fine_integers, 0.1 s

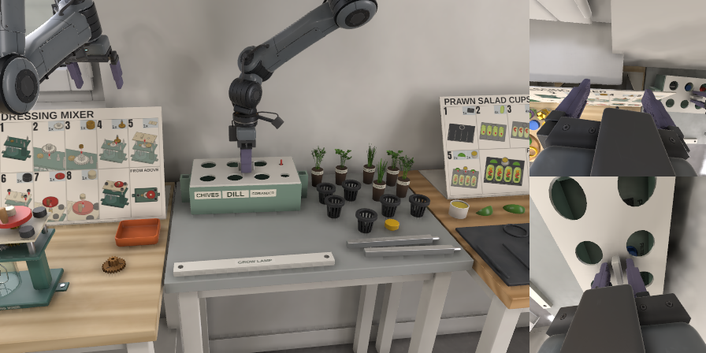R 339 -110 104, 0 1 -100, 100 8 0, 32. L 356 270 332, 34 0 -94, 0 -100 0, 94. Base. Camera -758 -154 617, 89 -1 -45, 0 -100 1
33914,-11025,10433,-21233,-23097,-81,3242,35644,27026,33213,30939,-54,5434,9400,0,0,0

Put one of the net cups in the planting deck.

33890,-11095,10887,-21249,-23093,-83,3242,35644,27023,33222,30939,-55,5434,9400,-2,-10,0
